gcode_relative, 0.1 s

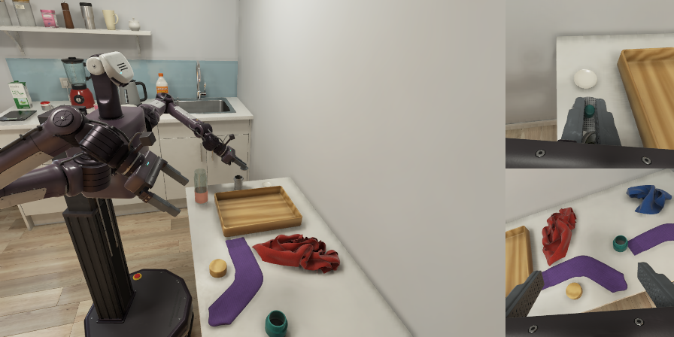R 349 -354 402, 74 7 -67, 1 -100 -9, 110. L 517 336 130, 80 4 -60, 5 -100 0, 11. Base. Camera 502 -934 794, 4 88 -47, 100 -2 5

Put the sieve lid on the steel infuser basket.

T2 G91 G1 X-7.9 Y-5.8 Z-5.8 A0.1 B-0.1 C0.3 S0.0
